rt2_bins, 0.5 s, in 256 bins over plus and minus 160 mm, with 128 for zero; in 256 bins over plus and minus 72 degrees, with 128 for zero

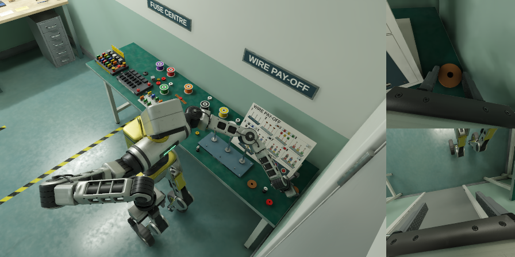R 296 -274 437, 0 0 -100, 0 100 0, 110. L 628 473 17, 38 59 -71, 84 -54 0, 51. Base. Camera 604 -439 1315, -41 50 -77, 74 68 4

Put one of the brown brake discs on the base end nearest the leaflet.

0 128 128 128 128 128 128 0 111 109 200 129 129 128 159 128 128 128
